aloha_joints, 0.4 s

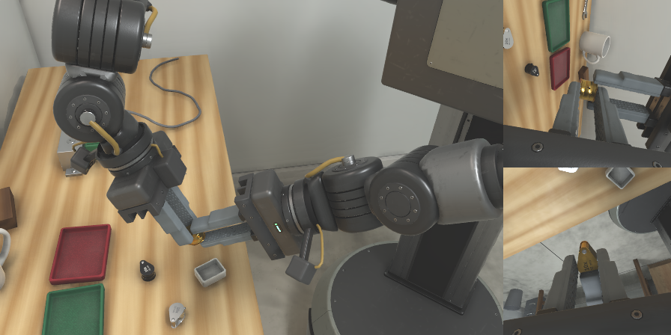R joints 108 35 -114 80 -68 40 20, 568 -252 204, -17 39 -90, -88 -48 -4, 23. L joints 102 -7 -126 92 2 -29 -153, 556 -227 200, 45 -78 -43, 18 -39 90, 17. Torso joints 667. Camera 868 71 692, -61 -44 -66, -58 81 0
[1.777, -0.126, -2.206, 1.614, 0.029, -0.509, -2.673, 0.15, 1.883, 0.609, -1.996, 1.399, -1.186, 0.701, 0.349, 0.20, 0.667]

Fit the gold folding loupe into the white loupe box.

[1.779, -0.122, -2.206, 1.622, 0.031, -0.513, -2.675, 0.31, 1.881, 0.614, -1.999, 1.406, -1.182, 0.691, 0.342, 0.00, 0.667]
